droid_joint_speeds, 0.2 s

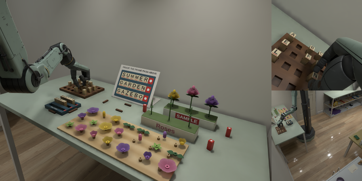R joints -77 12 91 -23 -71 37, 271 549 50, 3 2 -100, 76 65 3, 9, tips 20 36 148, 21 76 150, 8 52 89, -14 48 80. Torso joints 693. Camera 351 -544 445, 22 90 -38, 97 -23 3

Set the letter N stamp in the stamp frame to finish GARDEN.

[0.00, -0.01, -0.01, 0.00, 0.02, 0.01, 0.92, 0.000, 0.000, 0.000, 0.000, 0.000, 0.000, 0.000, 0.000, 0.000, 0.000, 0.000, 0.000, 0.000]
